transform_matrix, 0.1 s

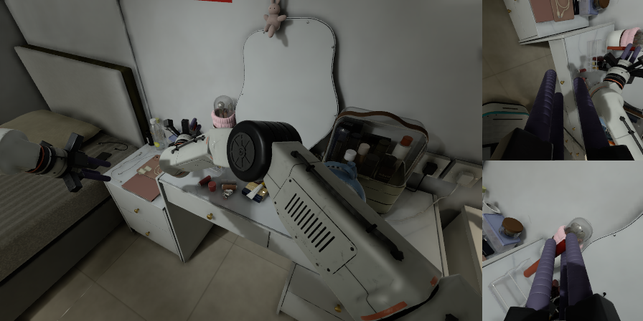R 937 -77 197, 93 -37 -5, 4 -5 100, 19. L 707 216 225, 48 -41 -78, 56 -54 63, 32. Camera 138 -22 679, 73 -22 -65, -29 -96 0
right matrix: 0.367 0.035 0.930 0.937 0.930 -0.047 -0.365 -0.077 0.030 0.998 -0.050 0.197; gripper: 0.019
left matrix: 0.676 0.562 0.476 0.707 0.736 -0.536 -0.413 0.216 0.023 0.630 -0.776 0.225; gripper: 0.032

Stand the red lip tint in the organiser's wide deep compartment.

right matrix: 0.293 0.015 0.956 0.952 0.955 0.036 -0.294 -0.078 -0.039 0.999 -0.004 0.178; gripper: 0.016
left matrix: 0.677 0.562 0.476 0.708 0.736 -0.536 -0.414 0.215 0.022 0.630 -0.776 0.225
